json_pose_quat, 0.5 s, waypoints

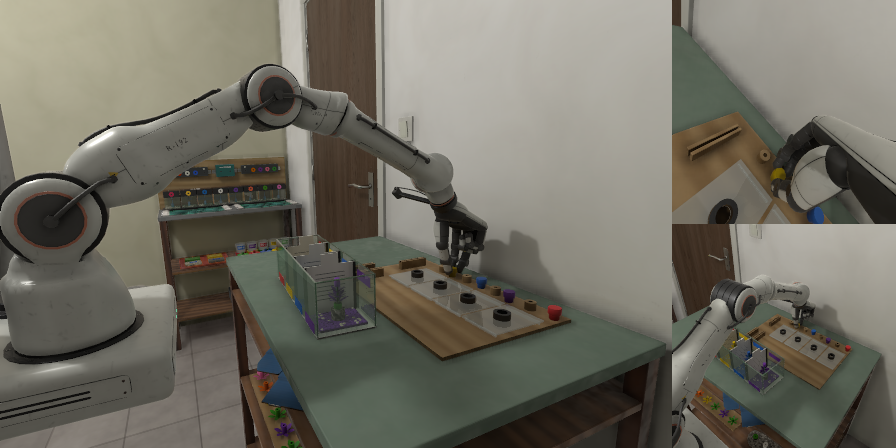R 876 156 40, 0 0 -100, 95 31 0, 13, tips 22 49 176, 34 84 178, 9 83 178, -14 58 85, -30 58 77. Base. Camera 229 -618 353, 37 91 -19, 92 -38 -4
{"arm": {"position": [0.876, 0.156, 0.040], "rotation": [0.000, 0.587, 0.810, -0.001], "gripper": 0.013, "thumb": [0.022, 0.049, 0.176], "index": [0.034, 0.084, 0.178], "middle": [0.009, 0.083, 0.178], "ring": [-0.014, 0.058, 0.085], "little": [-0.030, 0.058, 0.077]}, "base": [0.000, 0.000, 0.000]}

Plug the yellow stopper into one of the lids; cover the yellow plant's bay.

{"arm": {"position": [0.846, 0.163, 0.073], "rotation": [0.015, 0.528, 0.848, 0.042], "gripper": 0.000, "thumb": [0.024, 0.079, 0.165], "index": [0.031, 0.068, 0.172], "middle": [0.008, 0.070, 0.171], "ring": [-0.014, 0.060, 0.080], "little": [-0.030, 0.059, 0.073]}}
